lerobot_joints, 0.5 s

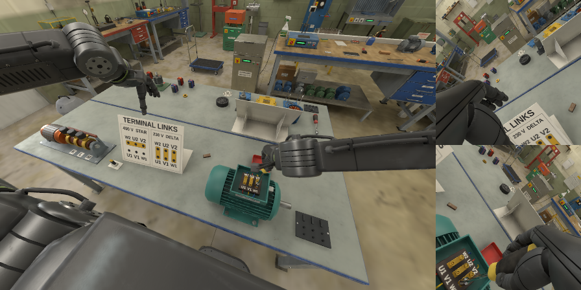R joints 111 30 -116 132 56 -69 95, 418 -41 394, 0 -7 -100, 96 29 -3, 22, tips 12 28 104, 18 61 105, 3 65 104, -10 59 102, -23 60 92. L joints 7 109 4 124 83 -64 53, 443 369 528, 0 0 -100, -98 -21 0, 81, tips 13 10 103, 18 -89 104, 3 -90 105, -11 -90 102, -24 -88 86. Torso joints 937. Base. Camera 125 25 803, 61 21 -76, 33 -94 0
{"right_j1.pos": 111.3, "right_j2.pos": 29.5, "right_j3.pos": -115.9, "right_j4.pos": 132.5, "right_j5.pos": 55.6, "right_j6.pos": -69.2, "right_j7.pos": 94.5, "right_grip.pos": 27, "right_thumb_x.pos": 11.5, "right_thumb_y.pos": 28.3, "right_thumb_z.pos": 104.3, "right_index_x.pos": 17.7, "right_index_y.pos": 61.1, "right_index_z.pos": 104.7, "right_middle_x.pos": 3.2, "right_middle_y.pos": 64.8, "right_middle_z.pos": 104.1, "right_ring_x.pos": -10.5, "right_ring_y.pos": 58.8, "right_ring_z.pos": 102.4, "right_little_x.pos": -23.1, "right_little_y.pos": 60.3, "right_little_z.pos": 91.5, "left_j1.pos": 7.2, "left_j2.pos": 109.2, "left_j3.pos": 4.0, "left_j4.pos": 124.4, "left_j5.pos": 83.4, "left_j6.pos": -63.8, "left_j7.pos": 52.8, "left_grip.pos": 100, "left_thumb_x.pos": 12.6, "left_thumb_y.pos": 10.4, "left_thumb_z.pos": 103.3, "left_index_x.pos": 17.7, "left_index_y.pos": -89.0, "left_index_z.pos": 104.3, "left_middle_x.pos": 3.4, "left_middle_y.pos": -89.5, "left_middle_z.pos": 105.3, "left_ring_x.pos": -10.5, "left_ring_y.pos": -90.1, "left_ring_z.pos": 102.1, "left_little_x.pos": -23.7, "left_little_y.pos": -87.9, "left_little_z.pos": 85.7, "t1.pos": 936.5, "forward.pos": 0.0, "left.pos": 0.0, "turn_left.pos": 0.0}

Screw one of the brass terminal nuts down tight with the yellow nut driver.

{"right_j1.pos": 125.1, "right_j2.pos": 8.7, "right_j3.pos": -123.8, "right_j4.pos": 122.5, "right_j5.pos": 80.9, "right_j6.pos": -76.8, "right_j7.pos": 132.5, "right_grip.pos": 9, "right_thumb_x.pos": 16.3, "right_thumb_y.pos": 54.4, "right_thumb_z.pos": 93.3, "right_index_x.pos": 17.0, "right_index_y.pos": 45.1, "right_index_z.pos": 100.5, "right_middle_x.pos": 3.6, "right_middle_y.pos": 56.5, "right_middle_z.pos": 102.2, "right_ring_x.pos": -10.5, "right_ring_y.pos": 58.7, "right_ring_z.pos": 102.5, "right_little_x.pos": -23.1, "right_little_y.pos": 60.8, "right_little_z.pos": 91.5, "left_j1.pos": 6.9, "left_j2.pos": 109.6, "left_j3.pos": 4.6, "left_j4.pos": 124.7, "left_j5.pos": 83.6, "left_j6.pos": -63.8, "left_j7.pos": 53.2, "left_grip.pos": 100, "left_thumb_x.pos": 12.6, "left_thumb_y.pos": 10.4, "left_thumb_z.pos": 103.3, "left_index_x.pos": 17.7, "left_index_y.pos": -89.0, "left_index_z.pos": 104.3, "left_middle_x.pos": 3.4, "left_middle_y.pos": -89.5, "left_middle_z.pos": 105.2, "left_ring_x.pos": -10.6, "left_ring_y.pos": -90.1, "left_ring_z.pos": 102.1, "left_little_x.pos": -23.7, "left_little_y.pos": -87.9, "left_little_z.pos": 85.7, "t1.pos": 935.7, "forward.pos": -0.1, "left.pos": 0.0, "turn_left.pos": 0.0}
